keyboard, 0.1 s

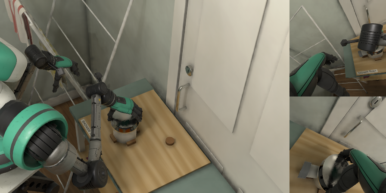R -41 1499 1260, 2 100 0, 98 -2 20, 96, tips 16 -15 121, 21 107 123, 4 101 126, -13 102 122, -28 101 104. L -266 1330 1291, 0 100 0, -64 0 -77, 96, tips 15 12 123, 21 -106 124, 4 -106 125, -13 -107 122, -28 -104 102. Base. Camera 1621, 2 74 68, 100 -3 0

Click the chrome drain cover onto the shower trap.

R> f3 x7
